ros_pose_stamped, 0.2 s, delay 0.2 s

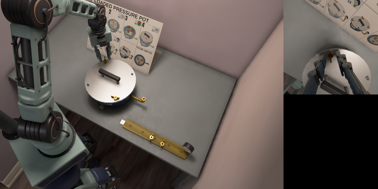R 417 263 168, -1 0 -100, 96 -29 -1, 32. Camera 124 -408 1072, 30 37 -88, 78 -62 0
pose: {position: {x: 0.4168, y: 0.2634, z: 0.1679}, orientation: {x: -0.804, y: -0.595, z: 0.003, w: 0.004}}
gripper: {position: 0.0320}

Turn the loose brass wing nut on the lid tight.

pose: {position: {x: 0.4169, y: 0.2631, z: 0.1709}, orientation: {x: -0.614, y: -0.789, z: 0.004, w: 0.002}}
